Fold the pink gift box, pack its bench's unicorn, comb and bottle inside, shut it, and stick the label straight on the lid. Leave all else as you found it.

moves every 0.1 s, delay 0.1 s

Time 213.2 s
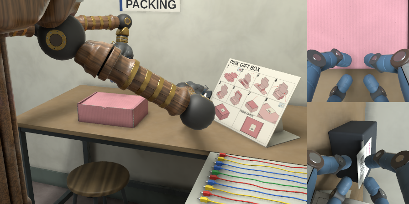C519 R552637672530537588576435502034t500473679i528500679m500527679r473500679e534595507 L456615677490594468413476458035t500528679i528500679m500473679r472500679e383543631

R500498504t500505500i495500500m500494500r506500499
R499499502t500501499m500498499r502500499
Rt500503498i495500497m500495497r507500497
Rt500501500i498500500m500499500r501500500
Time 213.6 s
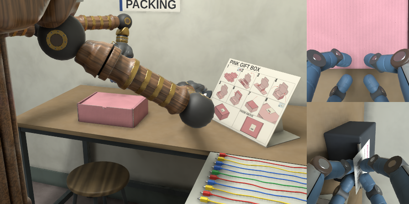C519 R553637675530537588576435502015t500483679i519500679m500518679r481500679e534595509 L456615677490594468413476458035t500528679i528500679m500473679r472500679e383543631

R499498499t500501500i497500499m500497499r502500499
Rt500503499i495500498m500493497r505500498
Rt500508496i489500494m500488493r511500494
Rt500508496i488500494m500487493r512500494
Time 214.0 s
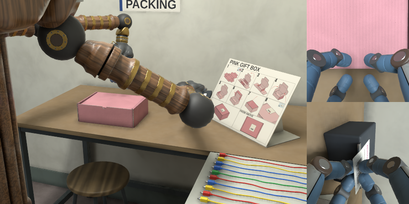C519 R553637675530537588576435502010t500485678i515500677m500515678r485500677e534595509 L456615677490594468413476458035t500528679i528500679m500473679r472500679e383543631

Rt500505497i492500495m499490495r508500496
Rt500504497i491500495m499490494r507500496
hold
Rm499490494
